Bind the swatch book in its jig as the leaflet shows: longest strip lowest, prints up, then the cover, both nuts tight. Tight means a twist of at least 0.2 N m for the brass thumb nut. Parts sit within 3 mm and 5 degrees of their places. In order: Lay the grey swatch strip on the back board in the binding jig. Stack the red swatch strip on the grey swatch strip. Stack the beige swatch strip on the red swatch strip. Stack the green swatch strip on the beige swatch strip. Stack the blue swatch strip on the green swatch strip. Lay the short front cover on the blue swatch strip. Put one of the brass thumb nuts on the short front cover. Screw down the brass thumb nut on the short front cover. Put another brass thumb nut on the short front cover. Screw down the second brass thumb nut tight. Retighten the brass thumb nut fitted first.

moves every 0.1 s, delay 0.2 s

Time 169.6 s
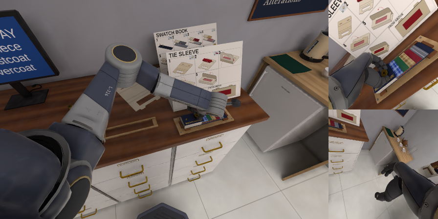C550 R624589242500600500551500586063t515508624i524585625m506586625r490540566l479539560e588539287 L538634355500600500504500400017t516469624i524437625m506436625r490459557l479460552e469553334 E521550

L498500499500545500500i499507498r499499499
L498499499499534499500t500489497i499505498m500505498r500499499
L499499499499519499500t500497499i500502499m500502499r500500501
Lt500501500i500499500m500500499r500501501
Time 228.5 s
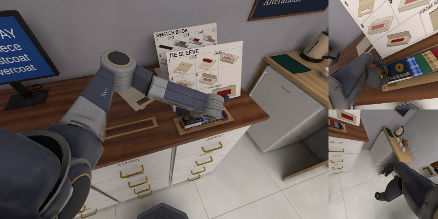C550 R624589242500600500551500586063t515508624i524585625m506586625r490540566l479539560e588539287 L525633351500600501557500418023t515471624i524433625m506433624r490459556l478460552e467559335 E521550

L499500499500466500500t500498501i500504500m501502501r500501510l501501508e519510493
L498499500500481500500m500504500
Lt500495499i499502499m500502499r500500506
Lt501483494i498507498m500507497r500499499l500499499
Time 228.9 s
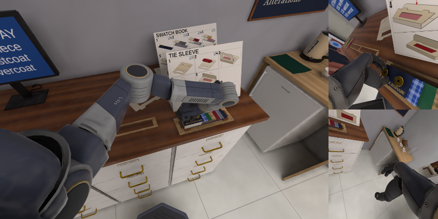C550 R623589242500600500551500586063t515508624i524585625m506586625r490540566l479539560e588539287 L525634351500600501596500473023t515472624i524434625m506434625r490460559l478461554e478565331 E521550

L499500499500502500500t502478492i498509497m500509496r500500497l501500497
L499499499500513500500t502481493r500500497l501500497
L499499499500528500500t502481493i498512496m499510496r500500497l501499498
L498499499500541500500t501482494i498512497r500500497l500500498e481485507
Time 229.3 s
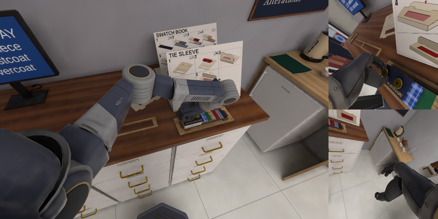C550 R624589242500600500551500586063t515508624i524585625m506586625r490540566l479539560e588539287 L525634351500600500597500477018t515468624i524435625m506436625r490460564l479461557e479566331 E521550

L498499499500550500500t501483494m500509497r500500497l500500498
L498499499500554500500t501482494r500500497l500500498e466480509
L498499498500555500500
L499499499500554500500t501483495i499510497r499499498l500499498e458481504
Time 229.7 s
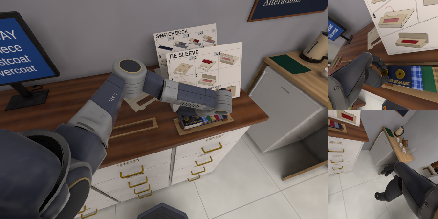C550 R624590242500600500551500586063t515508624i524585625m506586625r490540566l479539560e589540287 L525635351500600500569501428017t516468624i523436625m506436624r491460560l479461555e470562334 E521550

L499500499499554500500t500484495m500508497l500499498
L499500499499555500500t500485495i499508497m500507497r500499498e453483497
L499500498500553499500t500486496i499507498m500506498r500499499l500499499e457482494
L499500498500545499500t501487496l500499499
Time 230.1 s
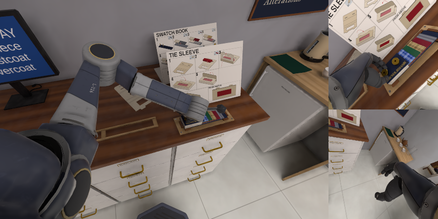C550 R624588242500600500551500586063t515508624i524585625m506586625r490540566l479539560e589539287 L525633351499600500494500400017t515469624i524436625m506437625r490459558l479459552e452552336 E521550

L499499498500534499500t500490497i499505498m500504498
L499499498499519499500t500497499i500502499m500502499
L500500498499506500500t500501500i500500499m500500499l500501501
Lt500503500i500499500m500499500
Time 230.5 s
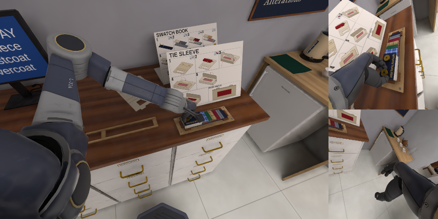C550 R624588242500600500551500586063t515508624i524585625m506586625r490540566l479539560e589539287 L525633350500600501432501426018t515469624i524435625m506436625r490458557l478458551e437545333 E521550

L500499498t500503500i500498500m500497500
Lm500498500r500501500
hold
Lt500501500
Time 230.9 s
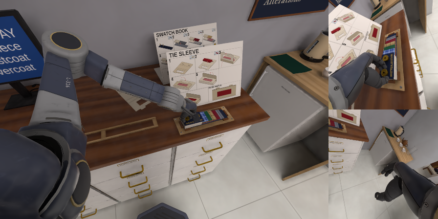C550 R624588242500600500551500586063t515508624i524585625m506586625r490540566l479539560e589539287 L525633350500600500428500430023t515471624i524434625m506433625r490458557l478459552e436544333 E521550

hold
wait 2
L498491499502500498500
L497485498504497496500t500497500i500503500m500503500r500501509l501502508e491496497
L497488498503480497500m500504500e503508502
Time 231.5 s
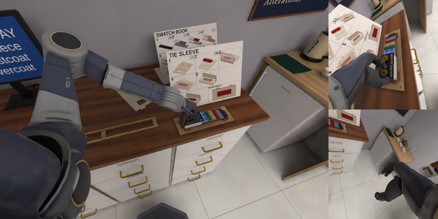C550 R624588242500600500551500586063t515508624i524585625m506586625r490540566l479539560e589539287 L525633350500600500429500430025t515473624i524433625m506432625r490459557l478459552e436544333 E521550

L499496498501462499500t500497500i500504500r500500507e524519508
L502499498501454500500t500497500i500504500m500504500e541521510
L502500499501452500500m500504500e547518508
L502500499500451500500t500497500i500504500m500504500
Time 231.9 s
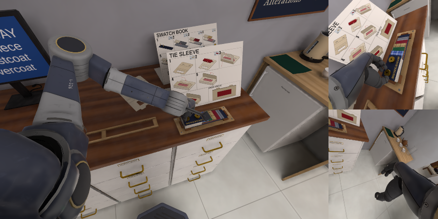C550 R624588242500600500551500586063t515508624i524585625m506586625r490540566l479539560e589539287 L525629350502600504459505409019t515470624i524436625m506436625r490460566l479461560e439547334 E521550

L501500499500451501500e549518501
L500500498500451501500i499501500
L500500499500451501500t501490497i499504499m500505498r500499498l500499498e543518494
L499501499499452501500t500499500i499500500m500501500r499500500l500500499e540509492
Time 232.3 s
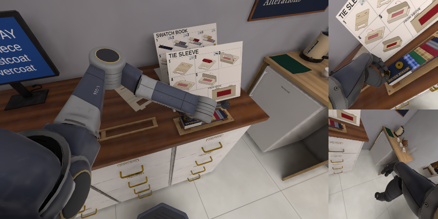C550 R624589242500600500551500586063t515508624i524585625m506586625r490540566l479539560e588540287 L525630350499600505531505405011t515467624i524441625m506440625r490460566l479461560e458556336 E521550

L499500499500452501500t500493498i499504499m500503499r500500499l500500499e539495490
L499499500500452501500t499504502i500499501m500498502r500500501l500500501e539488489
L500499500500456500500t500498500i500501500m500501500l501500500e532490489
L500502500500473499500t500504502i501498501m500498501r500500501l500500501
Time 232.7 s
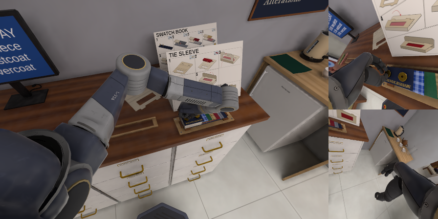C550 R624588242500600500551500586063t515508624i524585625m506586625r490540566l479539560e588539287 L525629350495600503586506450003t516461623i523443624m506443624r490460565l478461559e475558333 E521550

L499506499500491500500
L497509499500499500500
L498511499
L499514499t500501500
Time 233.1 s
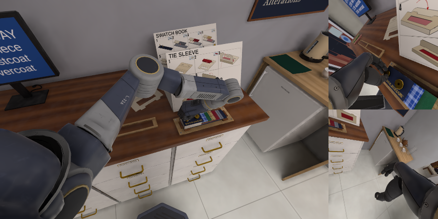C550 R623589242500600500551500586063t515508624i524585625m506586625r490540566l479539560e588539287 L525631350494600501598506482007t515465624i523442625m506442625r490460566l478461560e484558330 E521550

L499517499499503499500i500497501m500498501
Re498501500 L499517499498514499500e497501501
L499517499498527500500i501496502e492495504
L499517498498533500500m501497502e487494505
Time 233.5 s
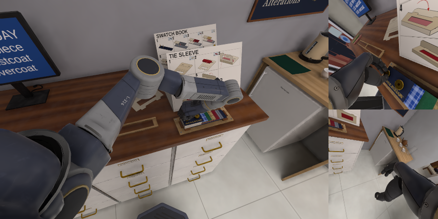C550 R624590243500600500551500586063t515508624i524585625m506586625r490540566l479539560e589540289 L525632352494600503598506479007t515465624i523443624m506443624r490460566l478461560e484559331 E521550

L499517498498533499500i501496502e484495506
L498517498497533499500t500501500i501495502m501496502e483495506
L499517498497534500500e481498506
L499517498497534501500i502494502
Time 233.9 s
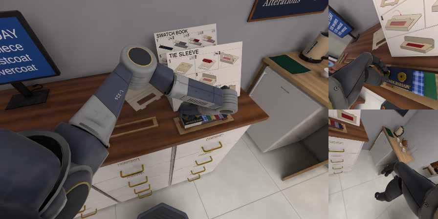C550 R624589243500600500551500586063t515508624i524585625m506586625r490540566l479539560e588539289 L525631352496600506578507438007t515465624i523443625m506442624r490460566l478461560e480552333 E521550

L499517498497534500500m500495503
L498517498497534500500i502493502
L498517498497534501500t499501501e476493504
L499517498497534501500m500494503e475492503
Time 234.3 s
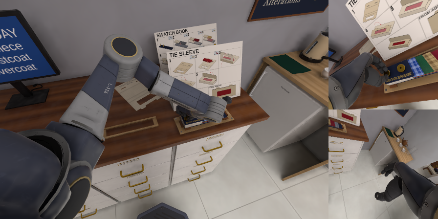C550 R624588243500600500551500586063t515508624i524585625m506586625r490540566l479539560e588539289 L525631352498600508540508409007t515465624i523443625m506443624r490460566l478461560e471547335 E521550

L499517498497534501500i503493502e474494502
L498517498497534501500m500493503e473496501
L499517498497534501500i503493502e473497500
L499517498497534501500t495503501e474497499
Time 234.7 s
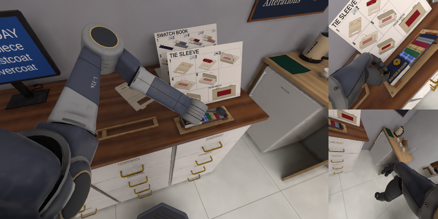C550 R624589243500600500551500586063t515508624i524585625m506586625r490540566l479539560e589539289 L525631352501600508493508401007t517464624i523442625m506443624r490460566l478461560e460542336 E521550

L499517498497534502500i503494503m501493504e477497498
L498517498498534502500t493504500m501492503e473505499
L497516499499531501500t493505501i499504499m501492504e475508499
L497514500499520500500t492507501i498506498m501491505e486507500
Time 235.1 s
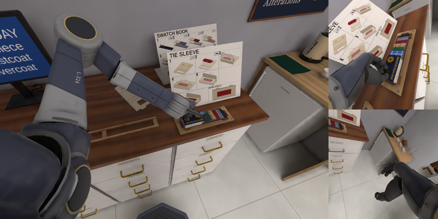C550 R624589243500600500551500586063t515508624i524585625m506586625r490540566l479539560e589539289 L526631352503600506447506415008t518462624i526435627m506443624r490460566l478461560e448536335 E521550

L496510501t491507502i498505498m501490506e494504500
L497504501t490508502m502489506e493507501
L496498500500501501500t490512502i499498500m502484506e490506500
L497496500t493511501m502483505e493504500
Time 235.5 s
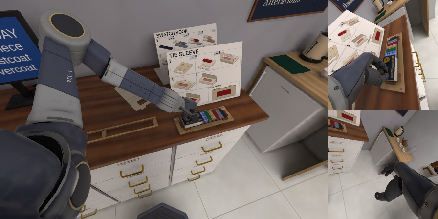C550 R624589243500600500551500586063t515508624i524585625m506586625r490540566l479539560e588539288 L525631351504600504429506430005t518462624i524440626m506444624r490460566l478461560e442534333 E521550

L498496499t502502500m501486503
L499497497t505497499m499500499
L499498496500501500500t506495499m499508497
Lm499509497
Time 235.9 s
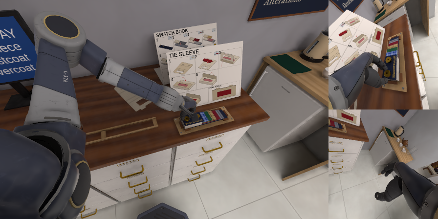C550 R624589242500600499551500586063t515508624i524585625m506586625r490540566l479539560e588539287 L524630350504600504429505430025t510473625i523438626m508427629r490460566l478461560e439535331 E521550

hold
L499500500500498500500t501496500i500503500m500506499
L499500500500486500500t501494499i500504499m500504499l501500499
L500500499500474500500t500498500i500502500l501500500e515514506
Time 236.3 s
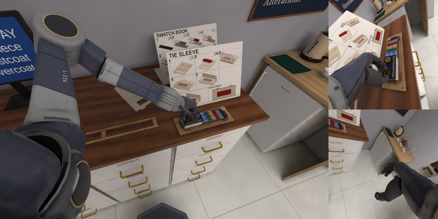C550 R624589242500600500551500586063t515508624i524585625m506586625r490540566l479539560e588539287 L524629350503600504429505430016t515469624i523438626m507437626r490460566l478461560e439535331 E521550

L501500497500468500500t501495499i500504499m499503499l500500499
L501499498501467500500t501489497i499506498m499506498r500500497l500500498
L501499498501467500500t500501500i500499500m500500501r500500501l500500501e533510505
L500500498500467500500r500500501l500500501
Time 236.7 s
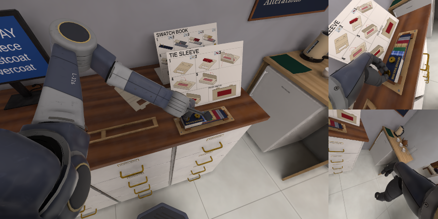C550 R624588242500600500551500586063t515508624i524585625m506586625r490540566l479539560e589539287 L525629350502600504460505408006t515463624i523443625m506442625r490460566l479461559e444539333 E521550

L500500499500467500500t499507502i501496501
L500501499500469500500m500499500e532511500
L500503499500481501500
L499506499500493501500
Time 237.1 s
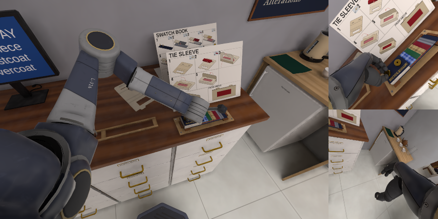C550 R624589242500600500551500586063t515508624i524585625m506586625r490540566l479539560e588539287 L525629350500600505509505401009t515465624i524441625m506441626r490460566l478461560e456544335 E521550

L498509499
L498511499
L498514499
L498516498498503500500i500498501
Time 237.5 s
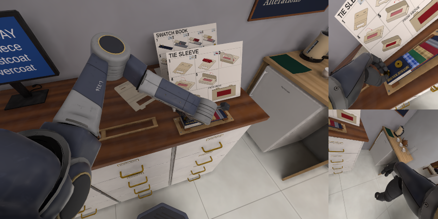C550 R624589242500600500551500586063t515508624i524585625m506586625r490540566l479539560e588539287 L525631351499600506521506402008t515466625i524442625m506442624r490460566l478461560e462547335 E521550

L498517498498515501500i500497502m501497502
L498517498498527501500e478497502
L497517497497533501500t500498499i501496502m501495502e474493500
L497517497497535501500i502495502m500495502e471495499
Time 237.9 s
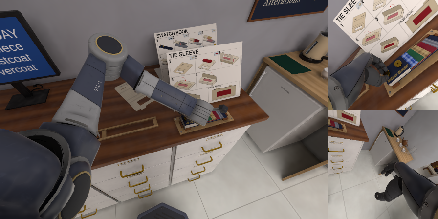C550 R624589243500600500551500586063t515508624i524585625m506586625r490540566l479539560e588539289 L525631352500600509507508401008t515467625i522444624m506444624r490460566l478461560e461547337 E521550

L498517497497535502500t498497499m500495502e470497499
L499517496497535502500m500497502e475495497
L499517496497535502500t497495499i501499500m500501500r500500499l501500499
L499517495497533502500t497493499i501501500m500502500r500500497l501500497
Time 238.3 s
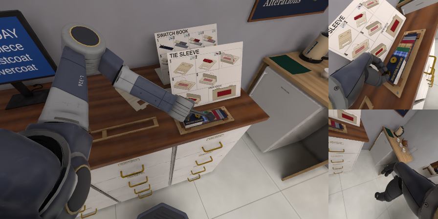C550 R624589243500600500551500586063t515508624i524585625m506586625r490540566l479539560e589539289 L525631353503600508459508409009t519466624i522442625m506442625r490460566l478461560e449542336 E521550

L499516497498521502500t497495499m500502500
L498516498t498495499i500504499m500501500r500500497l500500497
Lt498494498m500501500r500500497l500500498
Lt498493498i500505499r500500497l500500498
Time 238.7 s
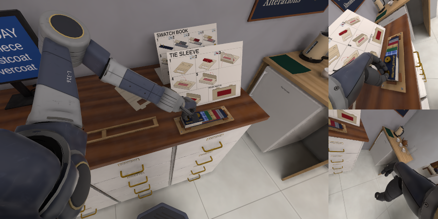C550 R624588243500600500551500586063t515508624i524585625m506586625r490540566l479539560e589539289 L525631352504600505429507429005t518463623i523440625m506445623r490460563l479461557e442535333 E521550

Lr500500497l501499498
L498513498r500500497l501499498
L498510498t497494498l500499498
L498504498i499504499r500499498l500499498
L498499497t497495498e494504501
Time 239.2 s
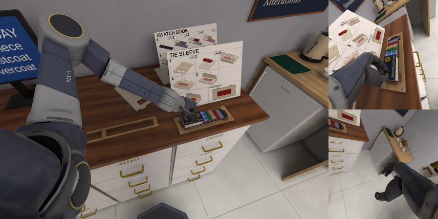C550 R624588243500600500551500586063t515508624i524585625m506586625r490540566l479539560e589539288 L525631352505600505429506429005t519463623i523441625m506445623r490460559l479460554e441534333 E521550

L498496497t497497499i500502499m500498500r500500501l500500501
L498494498t498502501i500499500m500495502r500501504l501502503
L498495498t499507502i500497500m500493502r500500508l500501505
hold
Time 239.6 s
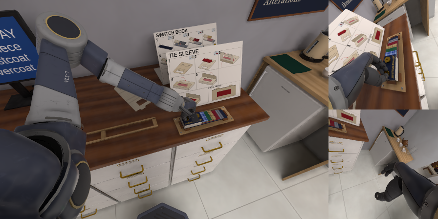C550 R624589243500600499551500586063t515508624i524585625m506586625r490540566l479539560e588539287 L524631350504600503429505430003t516461623i523441625m506445623r490459558l479459552e439535331 E521550

Lr499499503l500500502
Lm500499500r500500502l500500502
Lr500500501
Ll500500502
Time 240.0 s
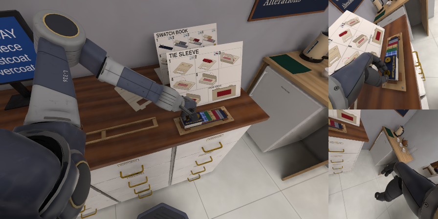C550 R624589242500600500551500586063t515508624i524585625m506586625r490540566l479539560e589539287 L524629350504600504429505430014t515468624i523438625m506438625r490459565l479460557e439534331 E521550

L499499499500493500500t500497499m500501499
L499499499500480500500t500490497i500503499m500504498r500500498l501500500
L500500498500470500500t500497499i501500500m500501500r499500500l501500500e517516507
L500500498501467500500t501492498i500503499m500503499r500500498l500500499
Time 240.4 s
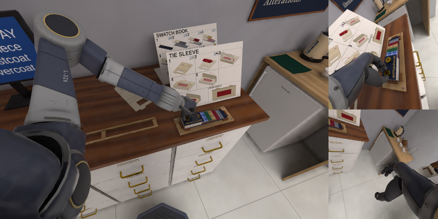C550 R624589242500600500551500586063t515508624i524585625m506586625r490540566l479539560e588539287 L524629350503600504432505427014t515468624i523438625m506438625r490460566l478461559e439535331 E521550

L501500499501467500500t502486495i499507498m500506498r500500497l500500497e531511506
L501500499500467500500t502482493i498509497m499509496
L500500499500467500500t499508503i500499502m500498502r500500502l500500502e535511502
L500500499500467500500t499509503i501497501m500496502r500500502l500500502
